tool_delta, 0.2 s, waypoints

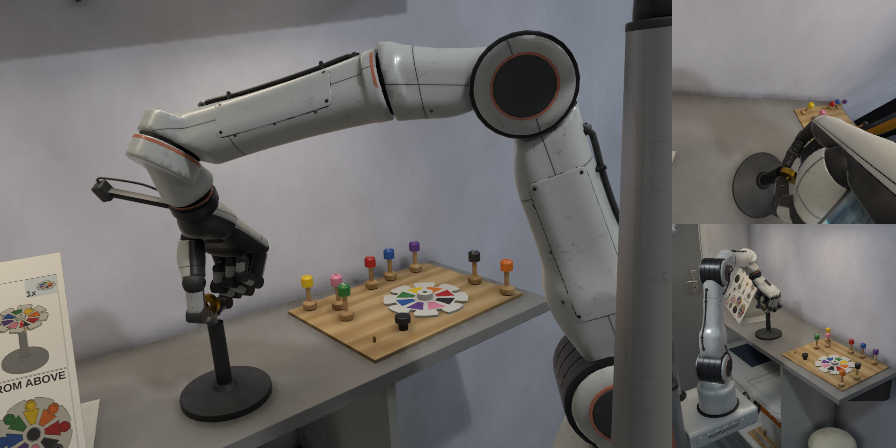R -218 339 773, -9 98 -16, 27 17 95, 6, tips 24 46 155, 26 81 153, 9 64 89, -14 61 79, -32 60 72. Base. Camera 469, -2 26 97, 100 10 0

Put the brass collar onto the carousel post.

R500502501501500500494t500514493i500496499m500500500r501500501l500500500 B500500500
